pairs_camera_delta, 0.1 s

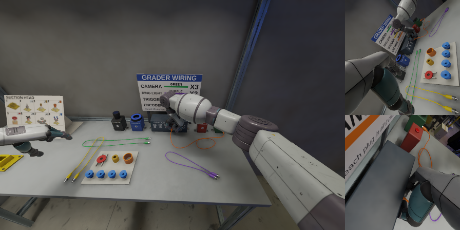R -7 112 828, -41 74 53, 90 44 7, 3, tips 23 40 133, 27 70 135, 8 56 79. L -524 132 513, -5 55 84, -76 52 -39, 65, tips 22 3 153, 21 -111 155, 9 -54 93. Base. Camera 1492, 0 -82 -57

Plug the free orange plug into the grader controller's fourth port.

R: position x=+1 y=-13 z=-21 rotation rx=+0.1 ry=+0.0 rz=+0.0 grip=+2 thumb thumb_x=+0 thumb_y=-2 thumb_z=+0 index index_x=+0 index_y=+2 index_z=+0 middle middle_x=+0 middle_y=+0 middle_z=+0 | L: position x=-4 y=+23 z=+9 rotation rx=-2.5 ry=+2.2 rz=+4.6 grip=-14 thumb thumb_x=+0 thumb_y=-10 thumb_z=+0 index index_x=+0 index_y=+10 index_z=-5 middle middle_x=+0 middle_y=+0 middle_z=+0 | base forward=+0 left=+0 turn_left=+0.0
